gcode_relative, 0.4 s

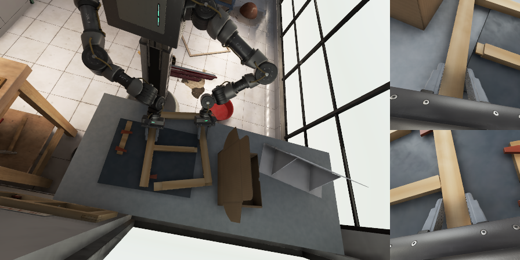R 542 182 878, 63 11 -77, 18 -98 0, 40. L 447 453 883, 67 22 -71, 34 -94 2, 40. Base. Camera 859 294 1803, -43 10 -90, -23 95 21

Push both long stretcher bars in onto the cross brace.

T1 G91 G1 X0.0 Y0.0 Z0.0 A0.0 B0.0 C0.0 S29.7
T2 G91 G1 X11.0 Y-1.7 Z-0.1 A-0.1 B0.1 C-1.9 S29.8
